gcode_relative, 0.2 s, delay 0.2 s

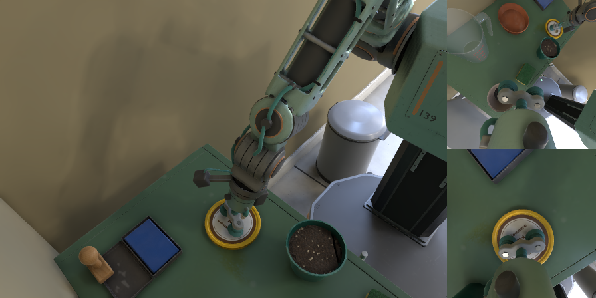R 547 -232 16, 28 -12 -95, -42 -91 -1, 0. L 525 176 232, 12 -47 -87, -87 -47 13, 40. Camera 770 14 639, -42 -48 -77, -71 70 -5

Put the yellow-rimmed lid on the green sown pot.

T1 G91 G1 X-0.1 Y0.2 Z-5.0
